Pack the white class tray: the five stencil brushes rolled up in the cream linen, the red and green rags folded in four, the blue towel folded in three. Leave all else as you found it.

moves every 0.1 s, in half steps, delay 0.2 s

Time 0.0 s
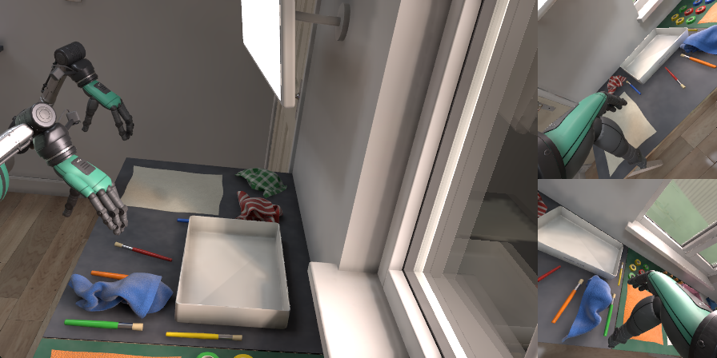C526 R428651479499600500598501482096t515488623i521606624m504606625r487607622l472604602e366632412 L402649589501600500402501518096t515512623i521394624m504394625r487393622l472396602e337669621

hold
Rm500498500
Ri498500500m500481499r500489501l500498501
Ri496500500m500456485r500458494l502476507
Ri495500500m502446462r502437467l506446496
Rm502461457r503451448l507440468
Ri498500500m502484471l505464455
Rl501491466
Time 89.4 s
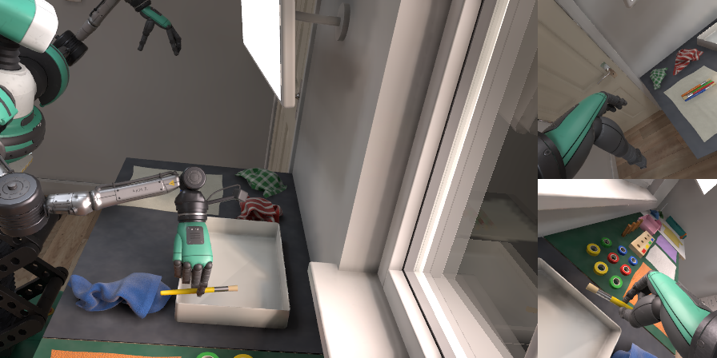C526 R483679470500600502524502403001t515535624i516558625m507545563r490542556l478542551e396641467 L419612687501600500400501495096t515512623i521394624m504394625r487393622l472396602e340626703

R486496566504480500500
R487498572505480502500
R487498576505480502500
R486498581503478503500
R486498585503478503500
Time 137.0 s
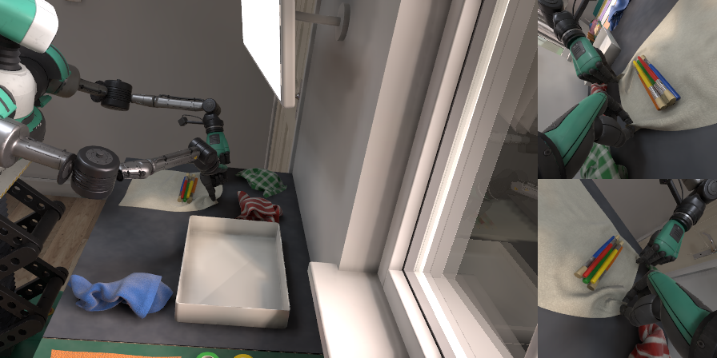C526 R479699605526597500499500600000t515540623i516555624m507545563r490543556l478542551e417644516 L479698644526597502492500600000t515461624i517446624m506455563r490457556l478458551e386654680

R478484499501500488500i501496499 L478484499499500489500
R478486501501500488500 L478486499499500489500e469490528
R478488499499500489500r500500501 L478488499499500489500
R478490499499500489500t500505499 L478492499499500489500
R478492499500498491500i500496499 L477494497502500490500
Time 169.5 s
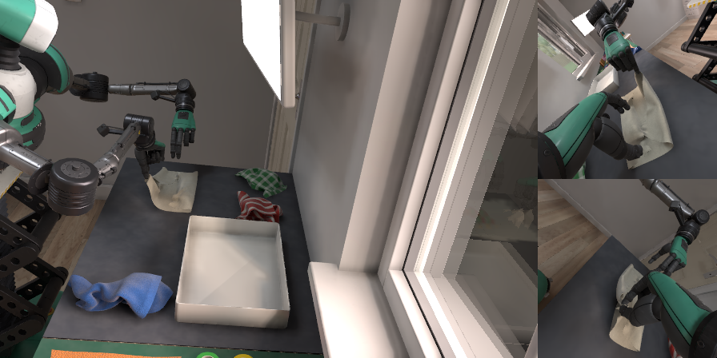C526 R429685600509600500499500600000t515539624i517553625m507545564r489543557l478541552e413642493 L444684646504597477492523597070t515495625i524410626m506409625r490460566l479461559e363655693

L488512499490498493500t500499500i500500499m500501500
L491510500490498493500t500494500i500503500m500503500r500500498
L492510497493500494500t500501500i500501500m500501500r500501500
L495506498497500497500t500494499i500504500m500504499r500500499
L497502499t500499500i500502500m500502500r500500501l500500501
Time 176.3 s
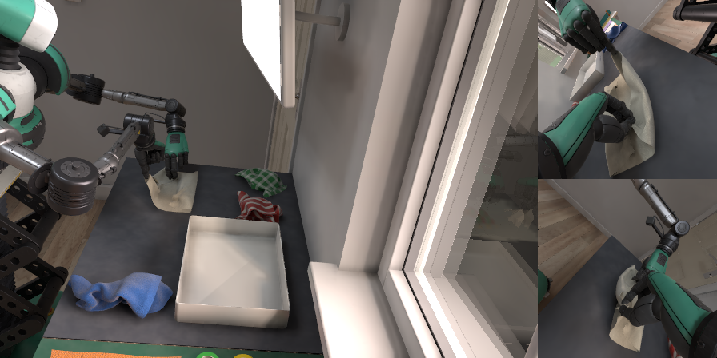C526 R429685600509600500499500600000t515539624i517553625m507545564r489543557l478541552e413642493 L444702641514599494492507599000t517447619i524445625m506450622r490457556l478458551e359657693

L497482503
L496480506503500501500i497515494m499506497
L496480506
L499478507503500501500
L498476510503500501500
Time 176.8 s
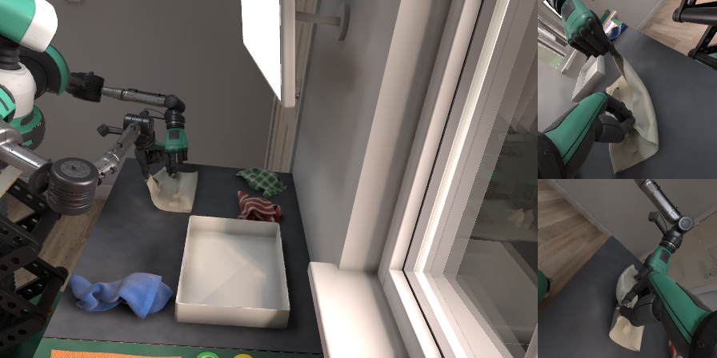C526 R429685600509600500499500600000t515539624i517553625m507545564r489543557l478541552e413642493 L443698642514599496492506600000t517447619i524444625m506450622r490457556l478458551e359655694

L498474510503500503500
L499474512504500505500
L499476512504500505500t501494497i497510496m500502499r500499498l500499498
L498480510504500505500t499503501i499505499m500498502
L499486507503500503500t498510503i500501500m500494503
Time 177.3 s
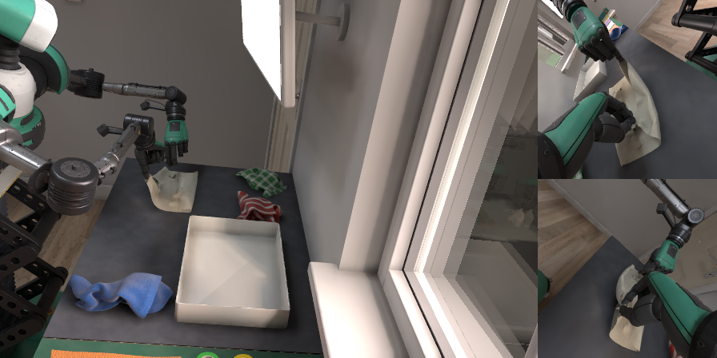C526 R429685600509600500499500600000t515539624i517553625m507545564r489543557l478541552e413642493 L442692645512599498492503600000t516447619i524445625m506451622r490457556l478458551e360652695

Lr500501502l501501502
L500498500r500502504l501501503
Lr500502504l501502504
Ll500501501
Lt499506501i500498500m500497501r500500502l501500502
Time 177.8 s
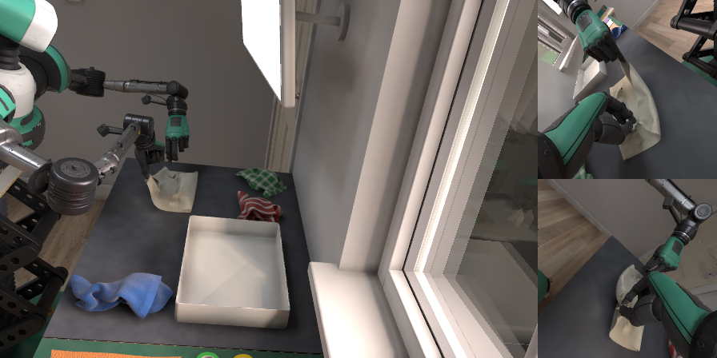C526 R429685600509600500499500600000t515539624i517553625m507545564r489543557l478541552e413642493 L442689646510599501492500600000t516452621i525445626m505448624r490458556l478458551e360651695

Lt499515502i500487502m500488502r500502503l500500502
Lt500525502i500478501m500480501r500501506l500501505
Lt500524501i499483500m500481500r500501505
Li499487499m500487499r500499503l500500503
Lt501506500i499494499m501494499r500500502l500500502
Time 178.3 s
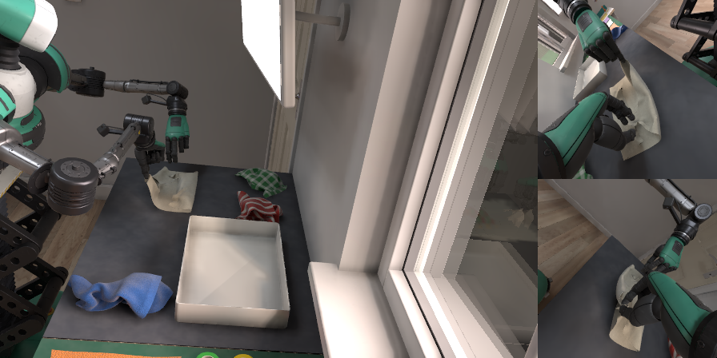C526 R429685600509600500499500600000t515539624i517553625m507545564r489543557l478541552e413642493 L442689646510599501492500600023t514471624i525433627m506433626r490460562l478460555e360651695

Li500497499
hold
Ll501501501
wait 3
Lt500503500i499495501m499506498
Lt500512501i497486502m498521487
Lt500520500i495482500m499532469
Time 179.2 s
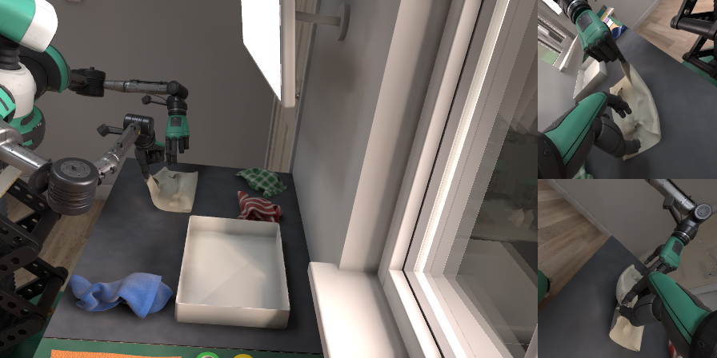C526 R429685600509600500499500600000t515539624i517553625m507545564r489543557l478541552e413642493 L442689646510599501492500600050t515486625i524421625m507420625r490460566l479461560e360651695

Lt500522498i494482498m501525460
Li495488497m501513470
Lm501504485
Li498498499m500502493
Lm500500495
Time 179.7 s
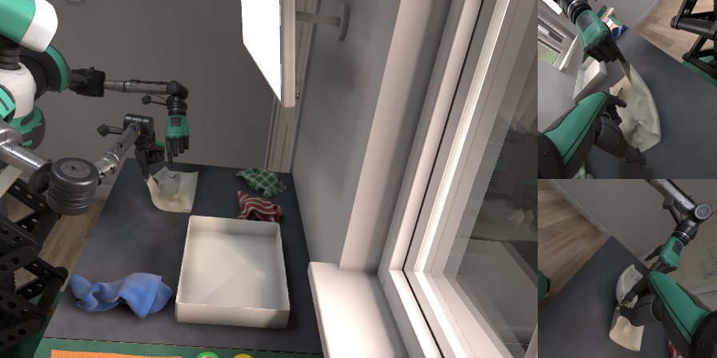C526 R429685600509600500499500600000t515539624i517553625m507545564r489543557l478541552e413642493 L442689646510599501492500600069t515510624i517397625m506455583r490460566l479461560e360651695

hold
hold
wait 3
Lt500498501i500502501
L499500498500502500500
L499502498500504500500i500504502
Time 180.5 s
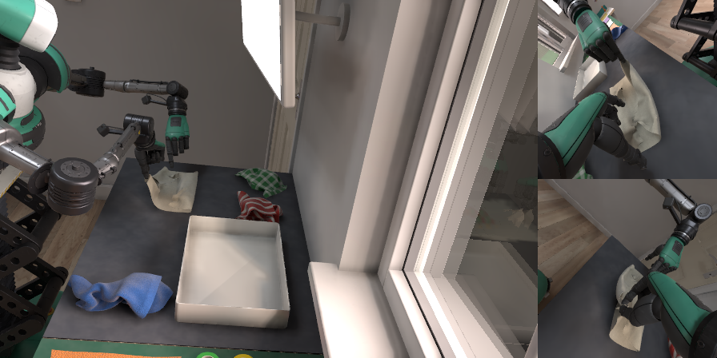C526 R429685600509600500499500600000t515539624i517553625m507545564r489543557l478541552e413642493 L442689646510599501492500600071t515512623i515395624m506456575r490460566l479461560e360651695

L499502498500506500500t500498500i500504501
L500502496502506499500t500489503i500513503m500500497r500500498l500499498
L500502496502506499500t500495501i500503500m500500499r499500500l500499500
L500502496501506502500t500492502i500508501m500500499r500500499l500500499
L500502496501506502500t500504499i500497499m500500501r500500501l500500501
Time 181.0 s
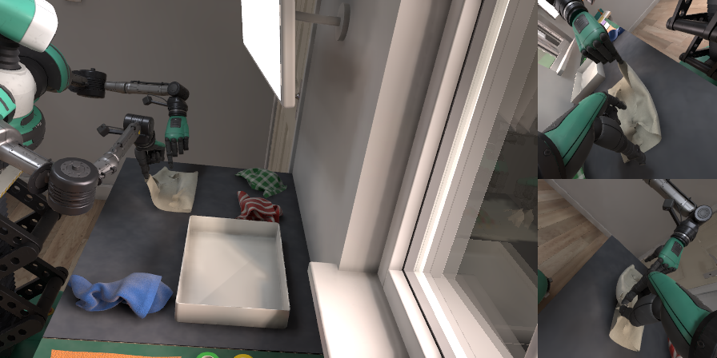C526 R429685600509600500499500600000t515539624i517553625m507545564r489543557l478541552e413642493 L442690646511599501496500600058t515504625i515405627m506456573r490460565l479461559e361652695

L500502496500506500500t500500499i500501499
L498502496500506500500
L498502496500508500500t500496499i500503499
L500504496502508499500i500503500
L499504494502508499500t500496500i500505500
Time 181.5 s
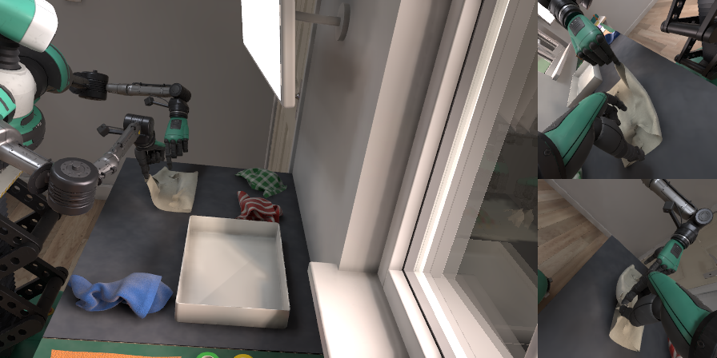C526 R429685600509600500499500600000t515539624i517553625m507545564r489543557l478541552e413642493 L442690645510600501502499600055t515502625i515407625m506456574r490460566l479461560e363653694

L499504494501506502500t500495500
L500504496501506502500t500495500i500505500
L500504496502508499500t500496500
L500504496502508499500t500496500i500505500
L500504496500508500500t500496500
